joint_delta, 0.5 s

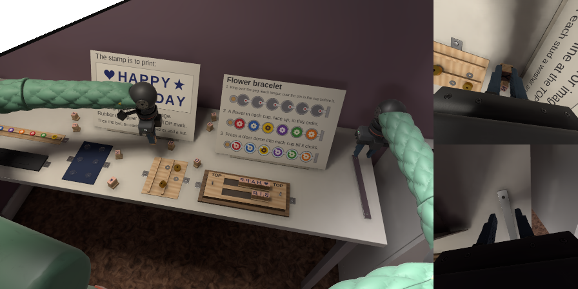R joints 98 65 -104 75 95 -84 3, 841 -666 866, 0 0 -100, 12 -99 0, 36. L joints 92 40 -94 112 -90 87 -7, 708 101 868, 0 0 -100, 98 20 0, 17. Torso joints 547. Camera 58 -281 1724, 62 13 -78, 24 -97 3

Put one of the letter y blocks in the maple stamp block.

R500500500499500500500500 L513418507493518508557483
